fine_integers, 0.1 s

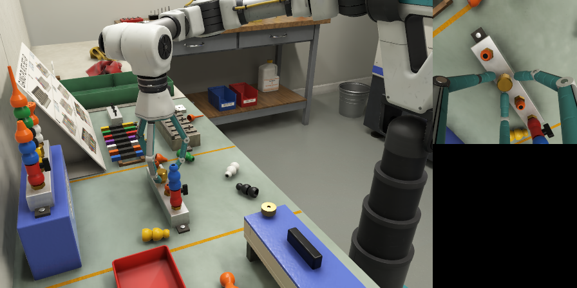R 551 -236 56, 0 0 -100, -36 93 0, 35, tips 0 -24 199, 20 12 199, -21 12 199. Base. Camera 796 452 510, -44 -77 -47, -87 50 -1
55106,-23569,5562,5721,-30876,-58,3528,0,-2413,19932,2048,1201,19903,-2117,1182,19898,0,0,0

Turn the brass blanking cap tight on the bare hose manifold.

55135,-23631,5516,16007,-27071,22,3503,0,-2392,19884,2033,1155,19897,-2131,1180,19892,16,-2,0
